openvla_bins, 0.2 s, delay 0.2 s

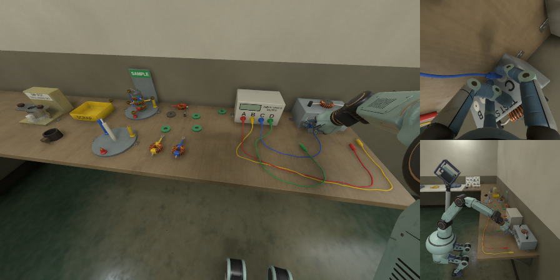R 482 -54 661, 8 17 98, 11 -98 16, 31, tips 0 28 102, 19 10 147, -18 10 147. Base. Camera 1279, 0 -71 -70

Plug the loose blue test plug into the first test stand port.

128 128 128 128 128 128 56 128 128 128 128 128 128 128 128 128 128 128 128
